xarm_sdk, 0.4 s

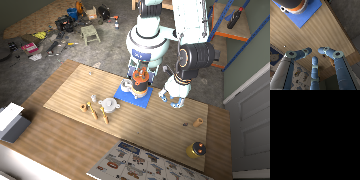R 446 265 946, -2 -2 -100, -31 95 -1, 23, tips 0 -19 147, 17 9 147, -17 9 147. Base. Camera 782 206 1438, -54 -17 -82, -36 93 4
arm.set_servo_cartesian([445.8, 264.5, 945.9, -179.6, -1.5, -161.8])
arm.set_gripper_position(136)
arm.move_thumb(0.0, -19.0, 146.6)
arm.move_index(17.2, 9.4, 146.7)
arm.move_middle(-17.0, 9.4, 146.6)
base.move(0.0, 0.0, 0.0)

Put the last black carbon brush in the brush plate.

arm.set_servo_cartesian([464.4, 337.8, 890.6, -180.3, -0.2, -160.0])
arm.set_gripper_position(137)
arm.move_thumb(0.0, -19.1, 146.6)
arm.move_index(17.3, 9.4, 146.7)
arm.move_middle(-17.1, 9.4, 146.6)
